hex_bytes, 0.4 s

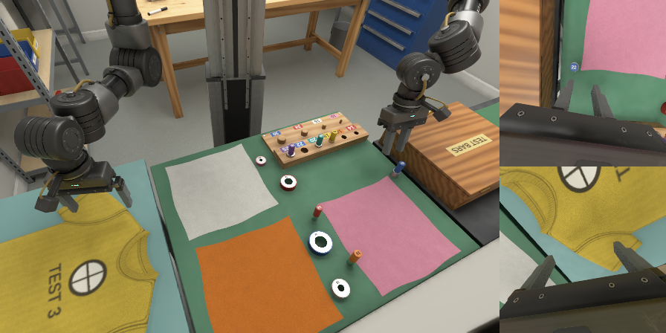R -330 527 325, 0 100 0, -99 0 -12, 110. L 411 514 509, 8 97 -25, -95 0 -31, 34. Base. Camera 1406, 2 76 65, 100 -2 0

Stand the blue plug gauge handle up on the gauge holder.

8008008008008008000008E56FF9C78187FD79BB07800800800
